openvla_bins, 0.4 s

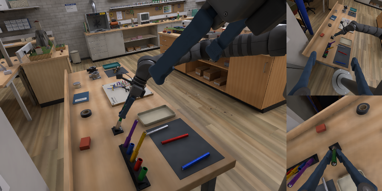R -97 89 797, -45 86 24, -9 -31 95, 12. L 80 -60 298, -27 40 88, 83 -36 42, 124. Camera 524, -10 -88 -47

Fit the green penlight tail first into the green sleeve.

139 100 120 128 128 128 0 128 128 128 128 128 128 255
